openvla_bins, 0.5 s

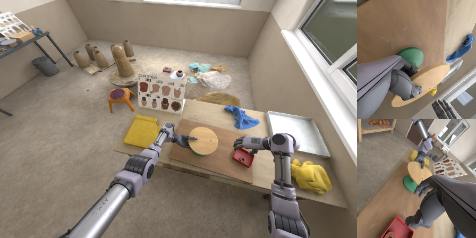R 380 188 704, 0 55 83, -92 -33 23, 63, tips 15 8 124, 24 85 126, 5 86 126, -14 85 122, -36 85 110. L 119 140 810, 96 -2 -28, -26 -47 -84, 16, tips 15 -37 124, 22 -68 125, 5 -67 124, -12 -65 121, -36 -84 110. Base. Camera 1643, 0 -56 -83

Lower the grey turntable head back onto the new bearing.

128 128 128 128 128 128 167 128 128 128 128 128 128 128 128 128 128 128 128 128 128 128 122 127 129 128 128 128 54 125 148 136 129 114 132 128 119 130 128 122 129 128 126 128 128 128 128
